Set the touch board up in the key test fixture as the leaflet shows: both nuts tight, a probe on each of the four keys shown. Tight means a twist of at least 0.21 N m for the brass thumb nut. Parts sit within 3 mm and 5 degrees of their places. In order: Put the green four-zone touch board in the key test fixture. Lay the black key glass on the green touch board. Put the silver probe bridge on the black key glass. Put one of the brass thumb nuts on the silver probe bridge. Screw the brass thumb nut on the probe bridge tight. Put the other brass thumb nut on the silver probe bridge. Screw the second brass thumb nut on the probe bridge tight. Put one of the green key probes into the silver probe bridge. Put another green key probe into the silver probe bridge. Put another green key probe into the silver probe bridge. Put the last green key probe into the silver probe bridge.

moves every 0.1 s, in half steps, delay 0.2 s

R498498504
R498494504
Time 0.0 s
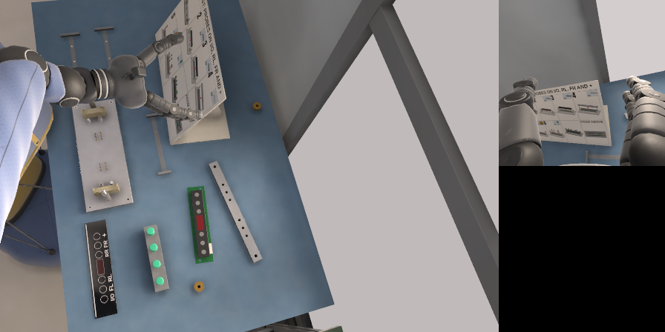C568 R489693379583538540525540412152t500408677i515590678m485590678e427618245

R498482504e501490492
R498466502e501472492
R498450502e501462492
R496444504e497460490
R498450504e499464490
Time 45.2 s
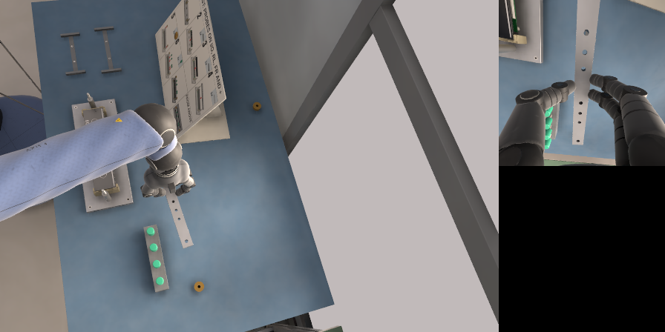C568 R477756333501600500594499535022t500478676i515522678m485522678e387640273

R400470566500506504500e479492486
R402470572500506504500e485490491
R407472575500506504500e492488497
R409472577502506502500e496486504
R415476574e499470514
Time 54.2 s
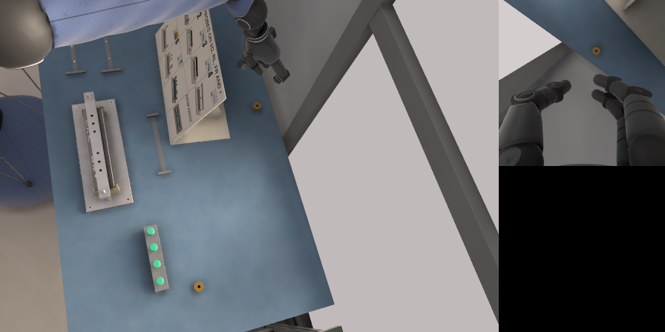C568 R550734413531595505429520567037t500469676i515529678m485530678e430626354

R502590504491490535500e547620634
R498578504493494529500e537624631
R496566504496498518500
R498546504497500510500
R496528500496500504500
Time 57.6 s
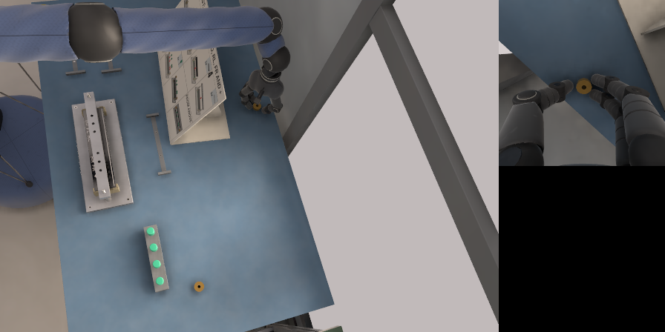C568 R550777414500600500412500548027t500474676i515524678m485524678e442666385

Rt500504500i500496500m500495500
Rt500504500i500496500m500495500
Rt500504500i500496500m500495500
Rt500501500i500499500m500499500
Rt500507497i500495498m500495498
Rt500514494i500490496m500489495
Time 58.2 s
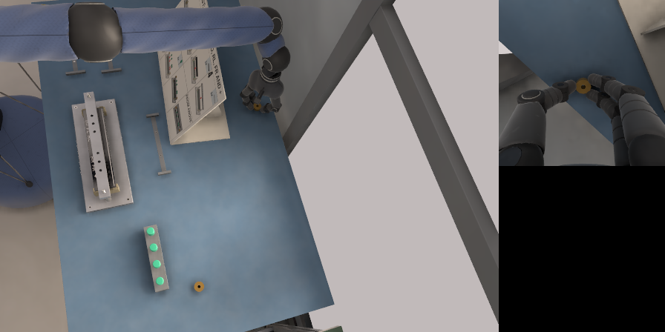C568 R550777414500600500412500548017t500479677i515520678m485518679e442666385

Rt500519492i500486495m500485494
Rt500517493i500486495
R496490500t500517493i500486495
R496478500
R496462500
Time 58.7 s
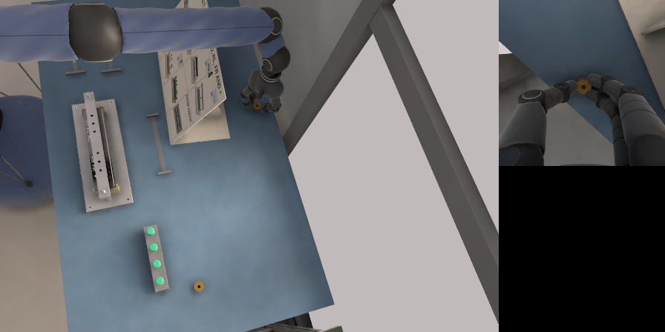C568 R550777414500600500412500548014t500481676i515518678m485517678e442666385

R494444501500498496500
R494426501501496490500
R492408497502492482500e488432415
R492394497503486472500e481424385
R494386499503478466500e468416380
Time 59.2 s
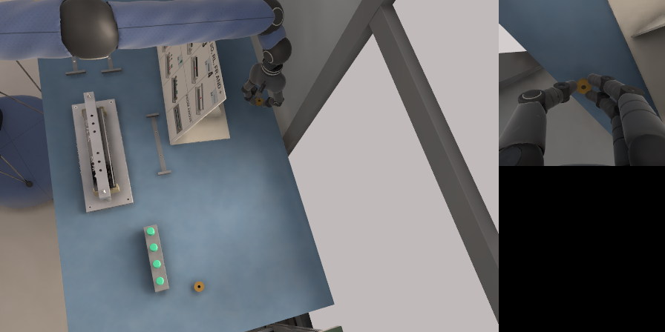C568 R550764413505600500411505546014t500481676i515518678m485516678e440652373

R494382505500472462500
R493378507496464458500
R492372505492456457500
R488370501484450459500e443414429
R482372500477446466500e441412451
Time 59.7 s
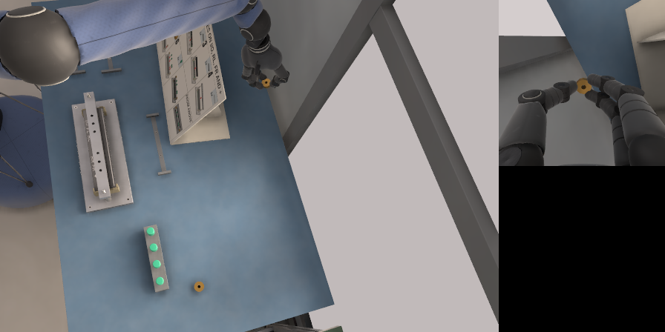C568 R549734414538592504409537522014t500481676i515518678m485517678e428627344

R470376499472444479500e445414475
R460384498469444489500e444418485
R445402497469450493500
R431424495469454495500
R415450492472456497500
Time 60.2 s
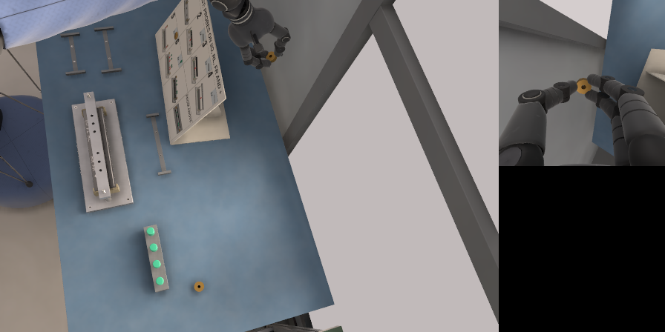C568 R542702413555583508423554467014t500481676i515518678m485517678e411602336

R403476491472454499500e459476450
R391504490468452499500e463486445
R384522489466448501500e460480456
R379536492464444501500e462480461
R377542492464442501500e475504448
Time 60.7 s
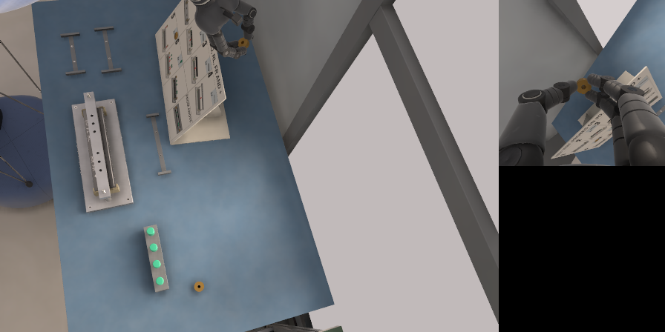C568 R518695410555583508449541425014t500481676i515518678m485517678e397592325

R378544490464444501500e477510448
R380544489466444501500e472498462
R378544490466442501500e467488473
R378542490466442501500e469490473
R377544492466442503500e488518457
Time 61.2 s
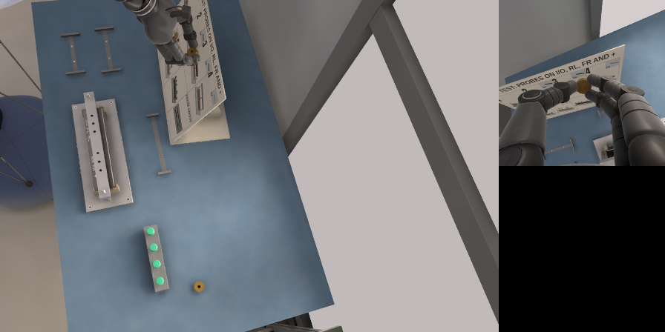C568 R486706407551585509497512401014t500481676i515518678m485517678e388589314

R380544489466442503500e494526456
R382548487468442503500e489514467
R383546491471446507500e486502481
R383548493474452521500e495502492
R387552493477458534500e504504500
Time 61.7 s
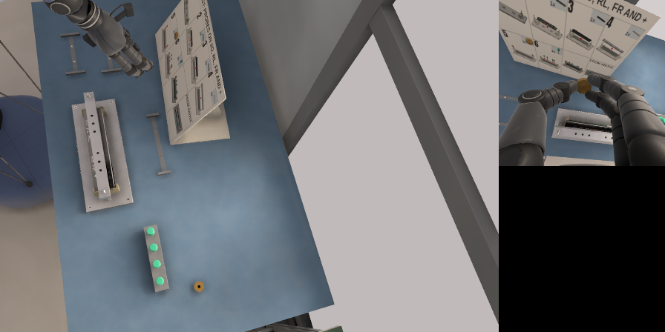C568 R454718404546588508548483414014t500481676i515518678m485517678e383590307

R395556492480464544500e519512506
R403560493484472548500e531520513
R419562496488482543500
R440562498491488533500
R462558500494494523500
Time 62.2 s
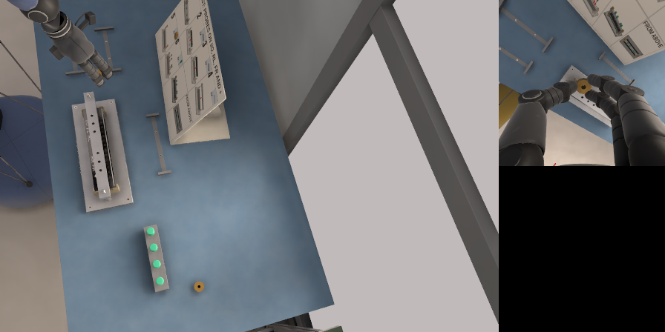C568 R425734401514599503578491439014t500481676i515518678m485516678e388592310

R480548500497498514500e546554496
R492534501e536556482
R498520502e524544482
R498506502e511524491
hold
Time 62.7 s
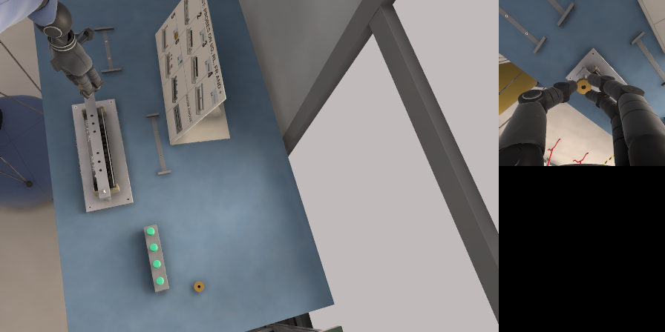C568 R418747400500600500582500442014t500481676i515518678m485517678e398603310

hold
hold
hold
hold
R500498502
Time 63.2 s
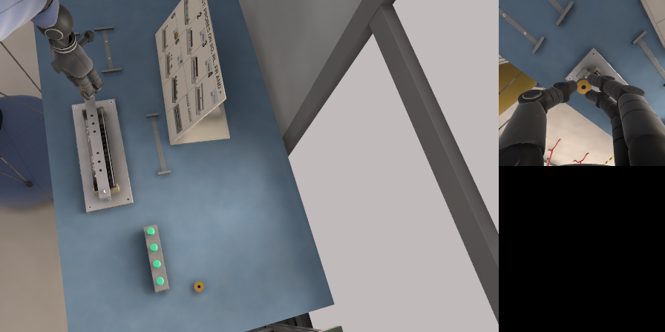C568 R418747401500600500582500442014t500481676i515518678m485517678e398604310

R502498504
hold
hold
hold
R496506500
R496516500
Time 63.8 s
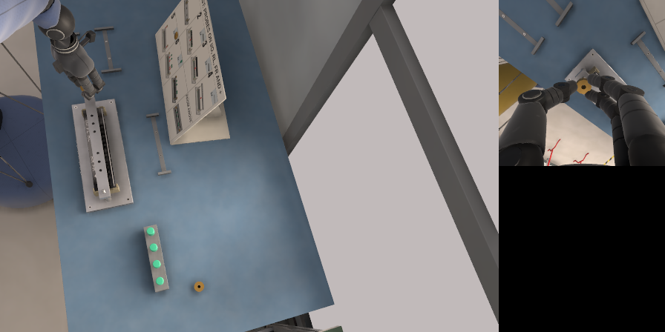C568 R419747401500600500582500442014t500481676i515518678m485517678e399604310

R498518500
R498512502
R498506502500496500500
R498504502500490500500
R498504502500480500500
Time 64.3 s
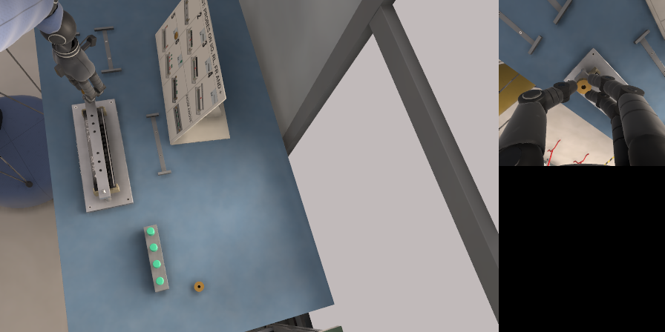C568 R418751400499600500582501443014t500481676i515518678m485517678e401607310

R498504502500472500500
R498504502500466500500e502500502
R498504502500466498500
R498504502500466498500
R496504500500468500500
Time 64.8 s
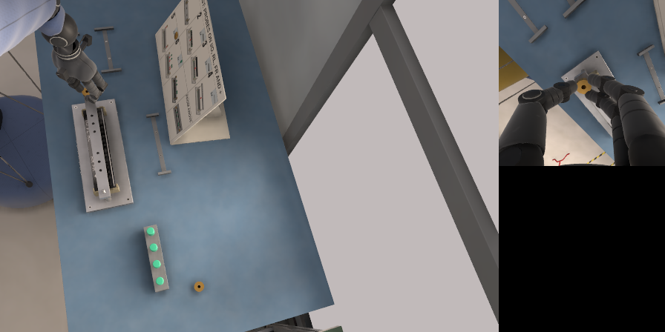C568 R419753400500600500594500466014t500481676i515518678m485517678e402607311

R498504500500474500500
R498504502500484500500i500485494
R498500502500492500500
hold
hold
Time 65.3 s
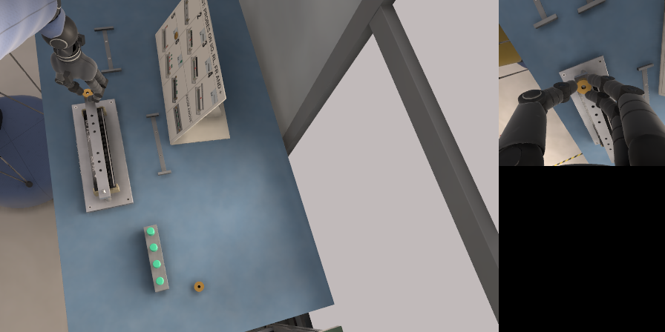C568 R419755400500600500599500485014t500481676i515518677m485516678e402608311

R498496504500506500500t500520491i500483493m500484493
R498496504500514500500t500522490i500481493m500482493
R496496504500530500500t500523489i500481492m500481492e498502498
R496496504500548500500
R498496504500568500500
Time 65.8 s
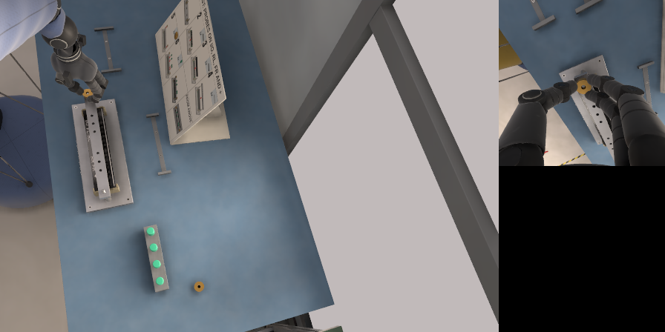C568 R419755400500600500597500474013t500481676i515518677m485516678e402608311

R498496504500586500500e501510494
R498496504500596500500
R498496504498596500500e503510494
R498496504500596500500
R498496504500596500500e501510492
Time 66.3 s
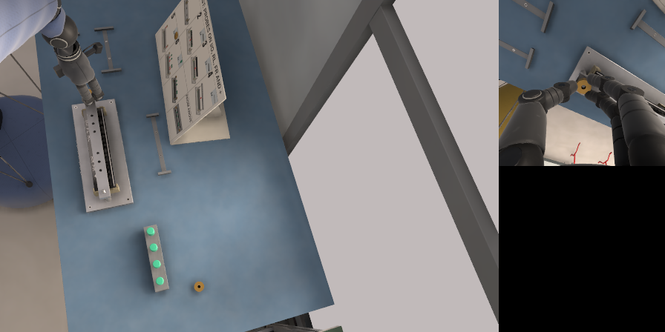C568 R419755401500600500551500414013t500481676i515518677m485516677e403610311

R498496502500596500500
R498496504500598500500e501508494
R498498502500596500500
R498496502500596500500
R498496502500596500500e501512492
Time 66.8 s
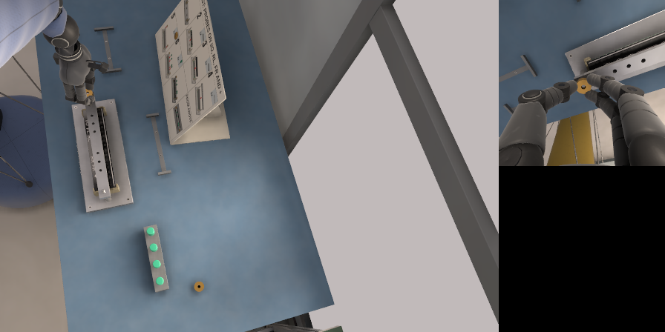C568 R419755401500600500465500406013t500481676i515518677m485516677e404612310

R498498502498596500500
R496496502498598500500e501510492
R496496502500598500500
R496498500500596500500e499510488
R496496500500596500500
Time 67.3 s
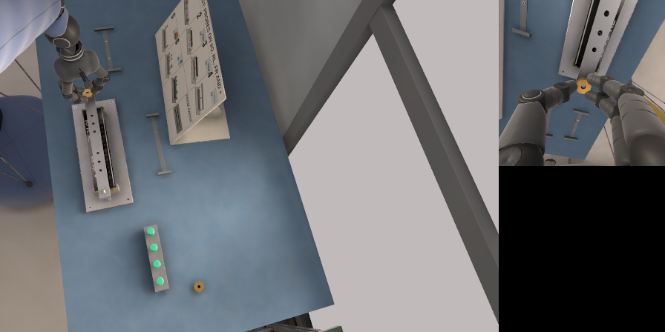C568 R420755401500600500405500469013t500481676i515518677m485516677e405614308

R496496502500596500500e499510490
R496498502500596500500
R494496503498596500500e503514490
R494496503498596500500e501510492
R494498503500598500500
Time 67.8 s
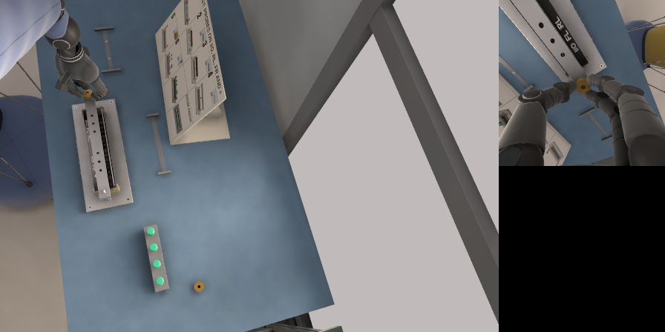C568 R420755400500600500416500554013t500481676i515517677m485515677e405616306

R494496503500598500500e499510488
R494496503500596500500
R494498503498596500500e501508492
R494498503500596500500
R494496503500596500500e497508492
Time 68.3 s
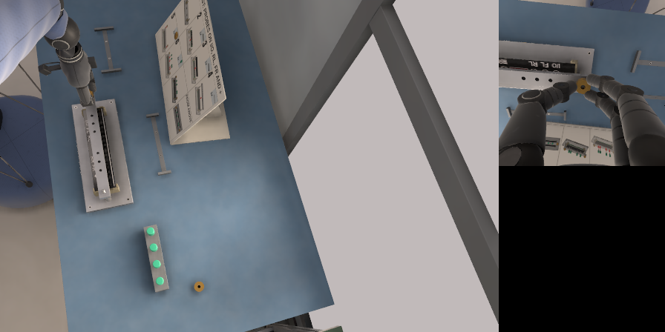C568 R420755400500600500490500599013t500481676i515517677m485515677e405618305

R494496503500596500500
R494498505498596500500
R494498505500596500500e501512492
R494496505500596500500
R494496505500586500500
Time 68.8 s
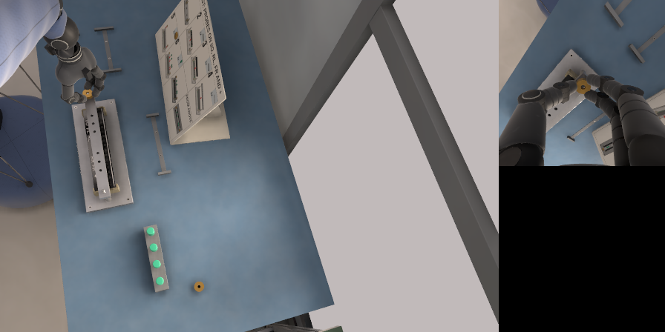C568 R419755400500600500571500571013t500481676i515517677m485515677e406620304

R496498504500550500500e499508494
R496496504500516500500
hold
hold
R496498502500496500500t500516494i500488496m500489496
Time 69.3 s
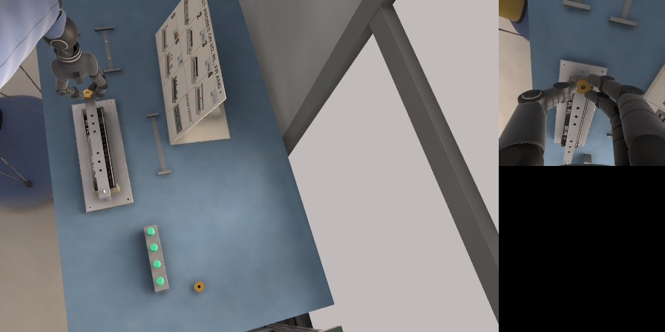C568 R419755400500600500593500537013t500481676i515517677m485515677e406621304

R496498502500494500500t500504499i500497499m500497499
R496496504500492500500t500499500i500501500m500501500
R496498504500488500500t500498500i500502500m500502500
R498498502500476500500t500497500i500503500m500503500
R498498502500460500500t500495500i500505500m500506500
R498498502500434500500t500494500i500505500m500508500e498498496
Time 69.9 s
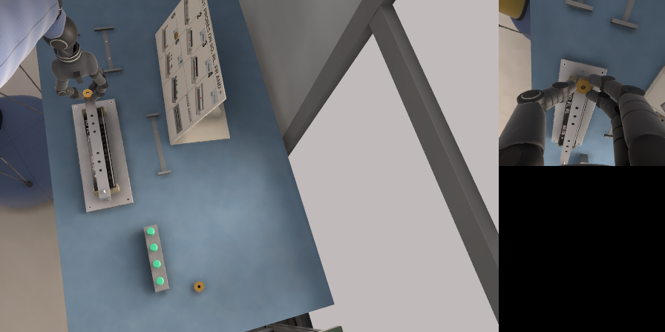C568 R419755400500600500590500544018t500478676i515520678m485518678e406621304

R498498502500414500500t500496500m500508500
R500498502500404500500i500502500m500504500e496496498
R500498502500404500500m500501500
R500496502500402500500i500501500m500499500e496496498
R500498502500402500500
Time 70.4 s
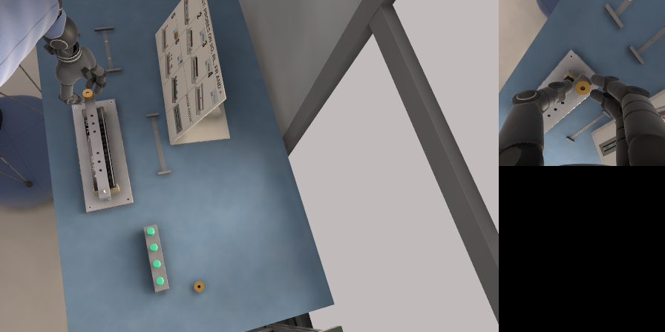C568 R419755400500600500540500591031t500472676i515525678m485527678e405619305

R500498502500402500500e498494500
R500498504500404500500
R498496504500404500500e496492502
R498498504500404500500
R498498504500402500500e498496500
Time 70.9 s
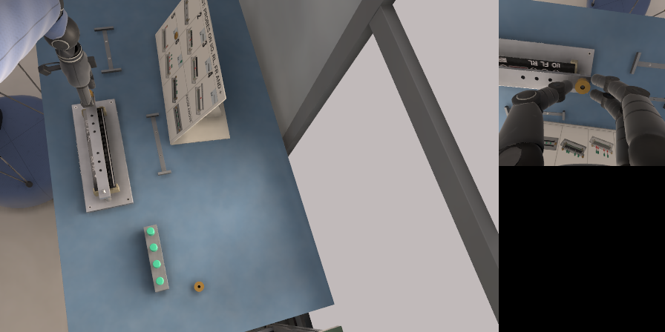C568 R420755400500600500454500589031t500472676i515526678m485526678e405617306

R498498504500402500500
R498496504500404500500e498494500
R498496504500404500500
R496498504500404500500e498494500
R496500502500404500500
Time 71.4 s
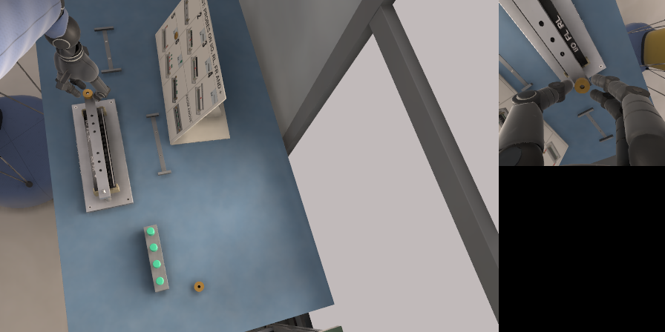C568 R420755400499600500402499519031t500472676i515526678m485526678e405615308

R496498502502402500500e494494499
R496498504502402500500
R496496504500404500500
R496496502500402500500e498496500
R496498502500402500500
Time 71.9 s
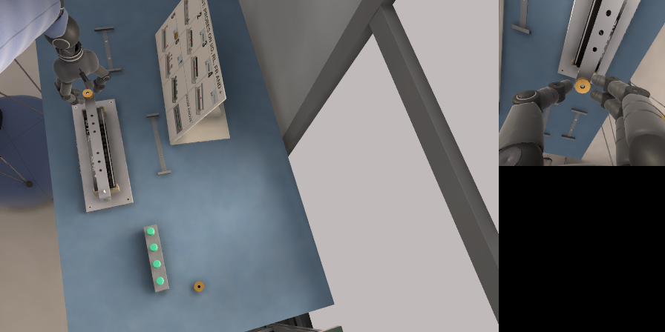C568 R419755401499600500424500435031t500472676i515526678m485526678e405613309

R496498502500402500500e496494498
R496498502502404500500
R496496500502404500500e492492497
R496498500500404500500
R498498502500404500500
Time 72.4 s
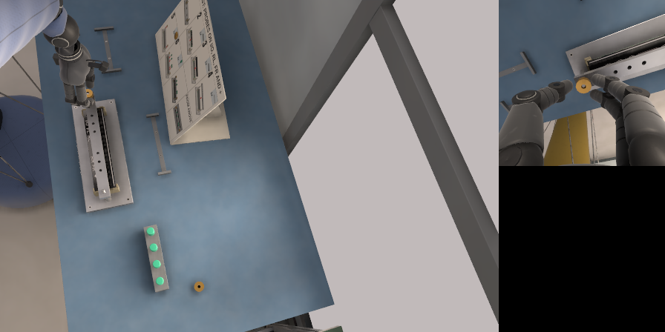C568 R419755401499600500504500400031t500472676i515526678m485526678e404611310

R498498502500402500500e498500496
R498496498500402500500
R498496498500402500500e494494497
R498498500502404500500
R498498502500416500500e498496498
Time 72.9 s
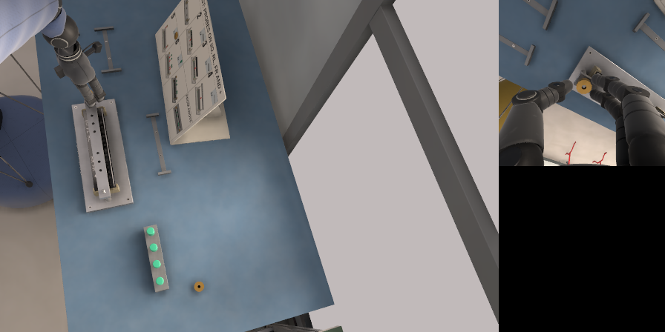C568 R419755400499600500581500442031t500472676i515526678m485526678e403609311

R498498502500452500500
R498498502500484500500
hold
hold
R498496502500502500500t500504500i500496500m500495500
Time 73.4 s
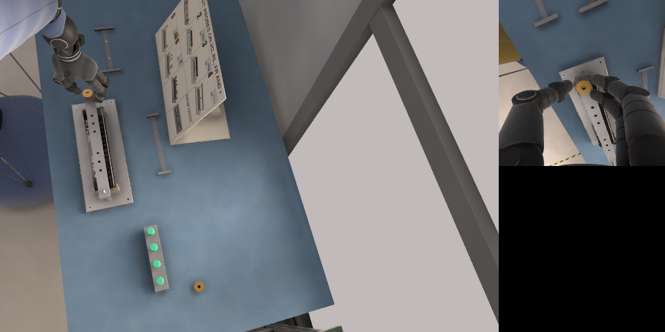C568 R418755400500600500599500487031t500472676i515526678m485526678e403608311

R498496502500504500500
R498496502500506500500t500504500i500496500m500495500
R498496502500506500500t500504500i500496500m500495500
R498498504500508500500t500504500i500496500m500495500
R498498504500514500500t500504500i500496500m500499500
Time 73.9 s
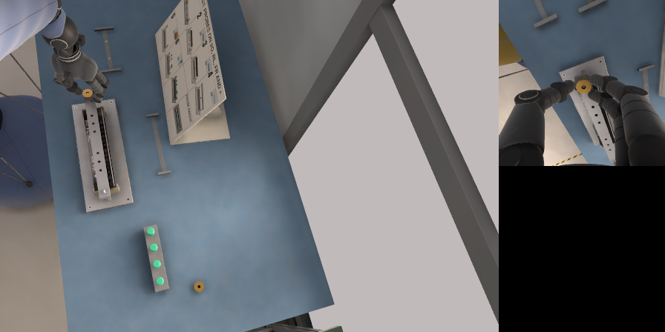C568 R419755400499600500599501483022t500477676i515522678m485521678e402608311

R496498502498530500500t500503499i500498499m500497499e500500500
R496498502498546500500t500512495i500491497m500489496
R498498504500568500500t500520491i500485494m500483493
R498498504500588500500t500523489i500481492m500481492e501510490
R498496502500596500500
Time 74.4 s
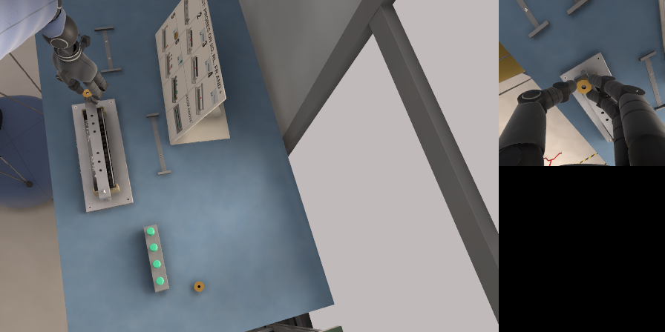C568 R418755400499600500590501457015t500481676i515519678m485518678e403609311

R498496504498596498500i500482493m500481493
R498496502498596500500e503508494
R498496502498596500500m500482493
R498496502500596500500e499508492
R498496502500596498500
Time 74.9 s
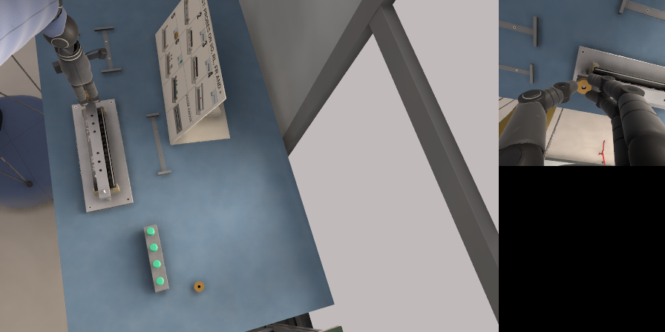C568 R419755401499600500524500403013t500482675i515518677m485517677e404611310

R496496502498596500500
R496496502498596500500e503512492
R496496502500596500500
R496496502500596500500e499508490
R496496500498596500500
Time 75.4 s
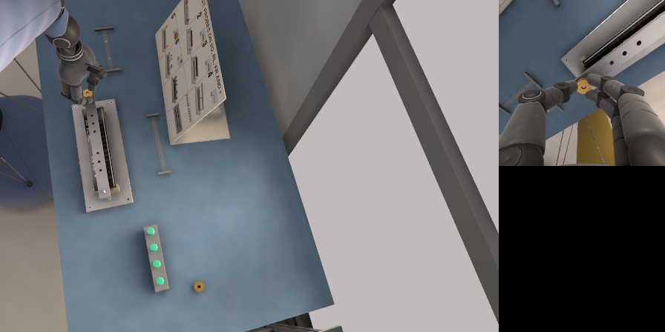C568 R420755401499600500440500420013t500482675i515518677m485517677e404613309

R496496502498594500500
R496496502500596500500e499512488
R494496503500596500500
R494496503498596500500e501508492
R494496503498596500500
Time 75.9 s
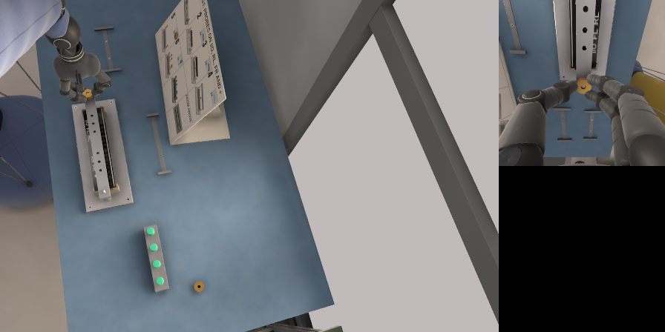C568 R420755400499600500400500496013t500481675i515517677m485516677e405615307

R494496503498596500500e501512490
R494496503500596500500
R494496503500596500500e497506490
R494496503500596500500
R494494505498594500500
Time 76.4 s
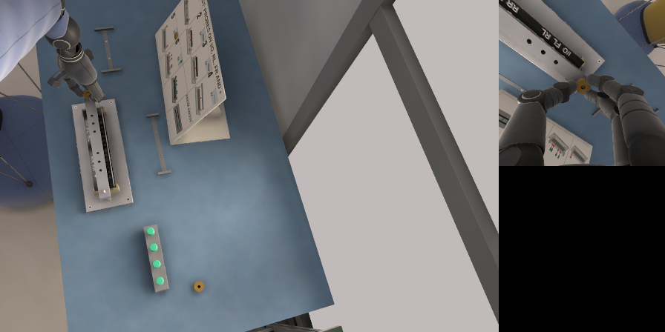C568 R420755400500600500434500575013t500481675i515517677m485516677e405617306

R494494505498596500500e501512490
R494496505500596500500e499508492
R494494505500596500500
R494494505500596500500e499510490
R494496505500596500500
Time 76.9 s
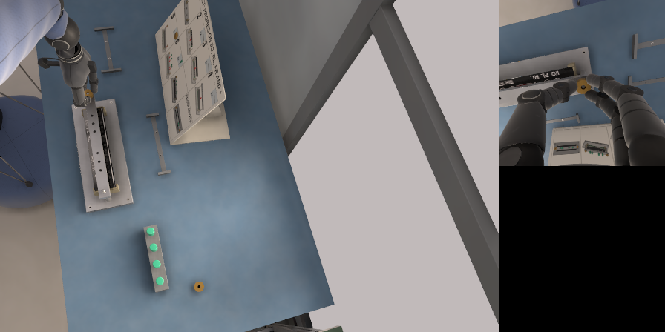C568 R419755399499600500517500599013t500481675i515517677m485516677e405619305

R494494505500596500500e497508492
R496494504498596500500
R496494504498584500500
R496494504500548500500
hold
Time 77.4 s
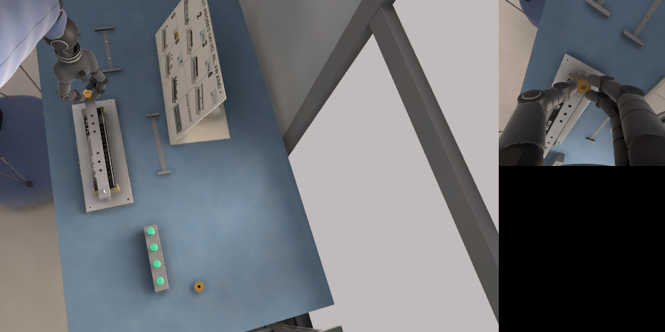C568 R419755400499600500587501550013t500481675i515517677m485516677e406621304

hold
Rt500521491i500484494m500485494
R498494504500494500500t500510496i500493497m500493497
R498494502500492500500t500499500i500501500m500501500
R498494502500488500500t500498500i500502500m500501500e496496498
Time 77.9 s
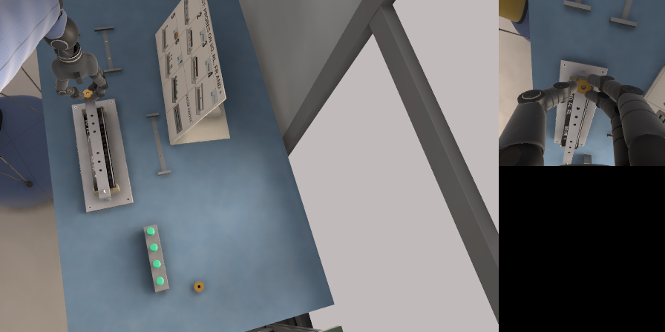C568 R419755400499600500593501538013t500481675i515517677m485516677e406621304

R498496504500476500500t500497500i500502500m500502500
R498496504500460500500t500497500i500503500m500503500
R498498502500436500500t500495500i500505500m500507500e498500496
R498498500500414500500t500495500i500505500m500507500
R500498500500404500500t500497501m500506500e496496496
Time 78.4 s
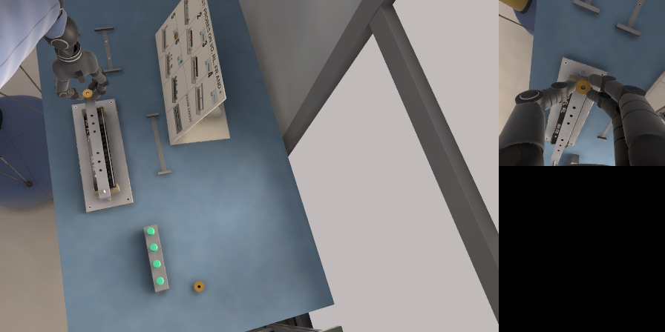C568 R419755400499600500581501559022t500477676i515521678m485521678e406620304

R500498502502402500500m500502500
R500498504502402500500e496496498
R500498502500404500500m500499500
R500496502500404498500e496494502
R498498504500402500500
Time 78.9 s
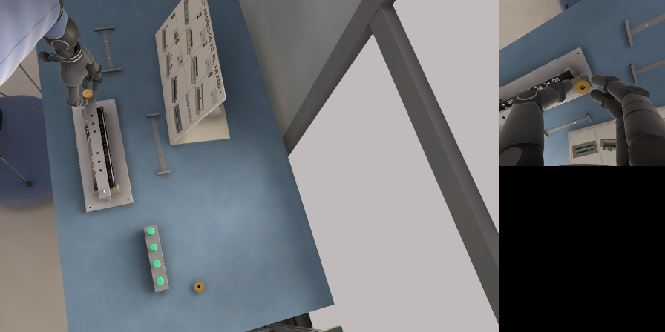C568 R419755400499600500506500600031t500473677i515525678m485527678e405618305

R498498504500402500500e498496502
R500498504500404500500
R498496504500404500500e498494500
R498498504500402500500
R498498504500402500500e498494500
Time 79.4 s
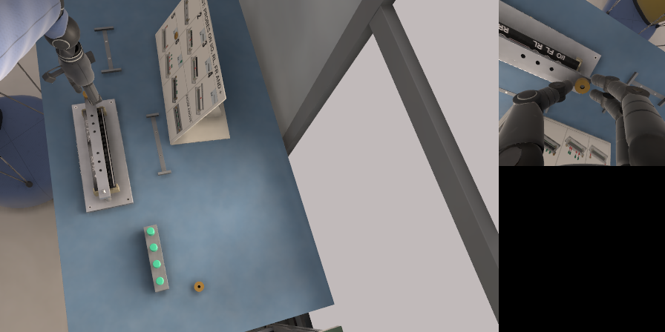C568 R420755400499600500426500567030t500473677i515525678m485526678e405616307

R498498504502404500500
R496496504502404500500e496494498
R496498502500404500500
R496498504500404500500e498494502
R496498504500402500500
